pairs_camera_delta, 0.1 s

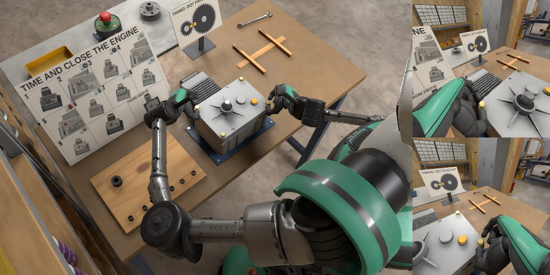R 194 -106 1129, -54 27 80, 29 -83 48, 12, tips 18 28 106, 17 66 108, 6 44 74, -10 41 65, -22 39 59. L -29 -90 1119, 55 30 78, 24 84 -49, 12, tips 17 -28 106, 17 -66 108, 6 -43 74, -9 -40 65, -22 -39 59. Base. Camera 1926, 0 -50 -87

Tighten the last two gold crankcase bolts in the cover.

R: position x=+0 y=-1 z=+0 rotation rx=-0.4 ry=-8.0 rz=-12.9 grip=-1 thumb thumb_x=+0 thumb_y=+0 thumb_z=+0 index index_x=+0 index_y=+0 index_z=+0 middle middle_x=+0 middle_y=+0 middle_z=+0 ring ring_x=+0 ring_y=+0 ring_z=+0 little little_x=+1 little_y=+0 little_z=+0 | L: position x=+2 y=+0 z=+0 rotation rx=+0.5 ry=-7.9 rz=-14.0 grip=-1 thumb thumb_x=+0 thumb_y=+0 thumb_z=+0 index index_x=+0 index_y=+0 index_z=+0 middle middle_x=+0 middle_y=+0 middle_z=+0 ring ring_x=+0 ring_y=+0 ring_z=+1 little little_x=+0 little_y=+0 little_z=+0 | base forward=+0 left=+0 turn_left=+0.0
